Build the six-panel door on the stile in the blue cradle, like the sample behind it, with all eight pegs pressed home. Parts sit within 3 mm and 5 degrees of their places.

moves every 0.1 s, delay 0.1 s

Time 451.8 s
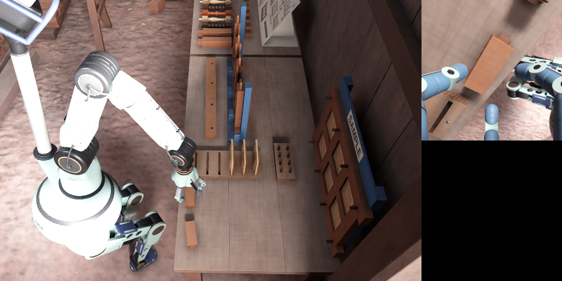C554 R476806417500600500400500494062t500460646i534519646m466520647e421678437

R499522501499501498500
R500522500499501498500
R500518500
R500513500
R500506500
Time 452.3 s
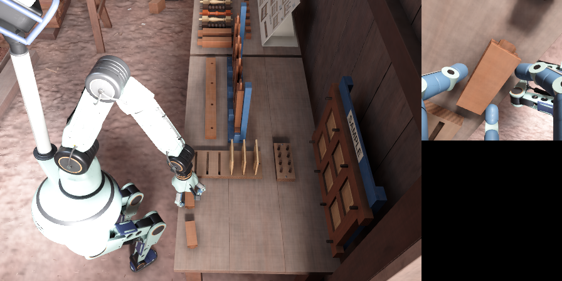C554 R476817418503600499400503495062t500460646i534519646m466520647e428682436

hold
hold
R500500500t500511500i491495500m510494500
Rt500504500i495497499m506497499
Rt500514496i482490494m518489494
Rt500502500i496498500m504498500
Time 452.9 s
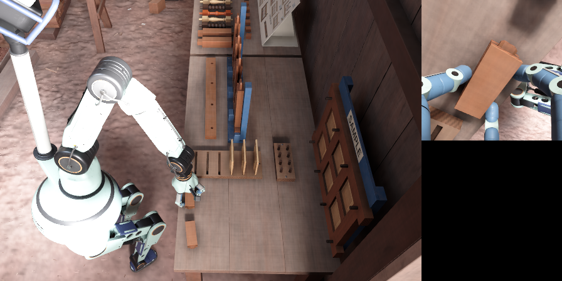C554 R476818418503600499400503495051t500467646i529517646m471516647e429682436

Rt500499501
Rt500508498i494495498m507495498
Rt500521492i478486488m522486488
Rt500531485i467480477m533480477
hold
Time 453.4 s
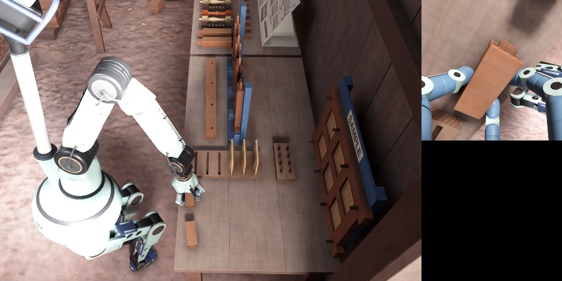C554 R476818418503600499400503495037t500468646i519514644m481514644e429682436

Rt500532485i477480482m523480481
Ri484480486m516480485
hold
hold
R500487500
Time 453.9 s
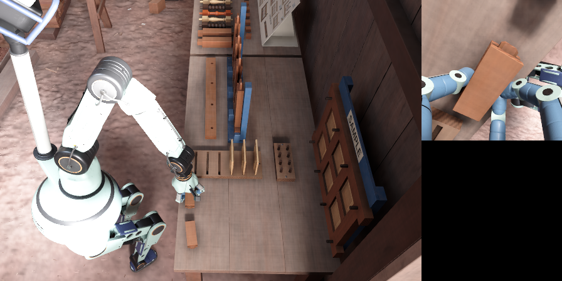C554 R476818418503600499400503495024t500470645i505514640m494514640e429682436

R501475503500500499500
R507469515501499493500i484480484m517480483
R514469528502499487500
R517474534502500483500
R517480536502500482500
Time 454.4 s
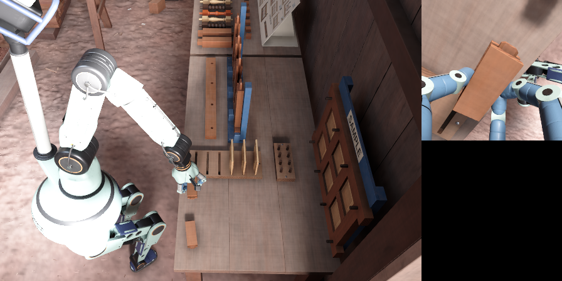C554 R480806424513599500401513495024t500470645i505514640m494514640e417677439

R517483536502500481500
R517483535501500481500
R516481535501500481500
R516480536501500481500
R517479536501500482500
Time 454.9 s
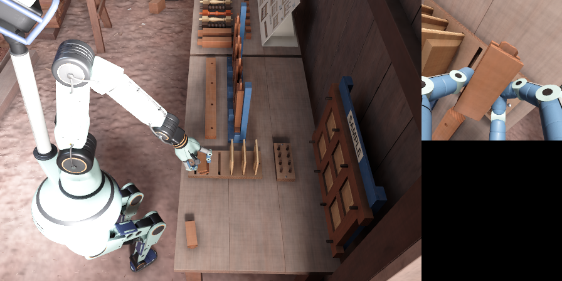C554 R490795443547588502412547495024t500470645i505514640m494514640e404673443

R518476539502499482500
R519474543502499481500
R518473544502499481500
R518473544502499481500
R517473543502500482500
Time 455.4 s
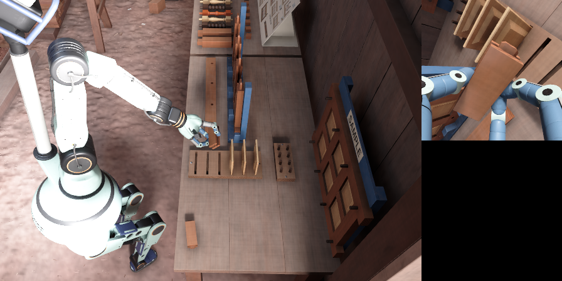C554 R500782464574567504433574496024t500470645i505514640m494514640e401673444

R517473543501501482500
R516473543501501481500
R515473543500502481500
R513473541499502481500
R510474540499502481500
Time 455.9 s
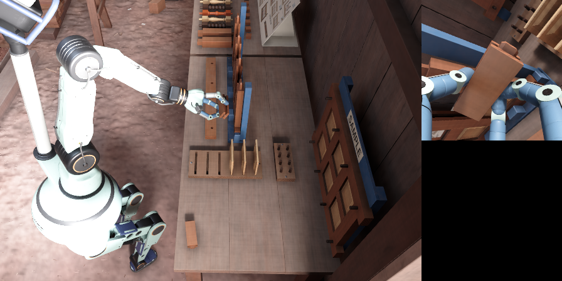C554 R510767488592538503462592498024t500470645i505514640m494514640e408676451

R508474540500502481500
R507476539500501481500
R507478538500501481500
R512481532500501484500
R516486525500500487500
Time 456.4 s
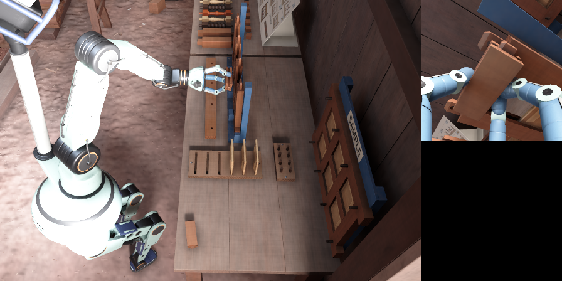C554 R514752509600505499495600499024t500470645i505514640m494514640e416683465

R518493513
R516498504500499497500
R509499499
R503500499
hold
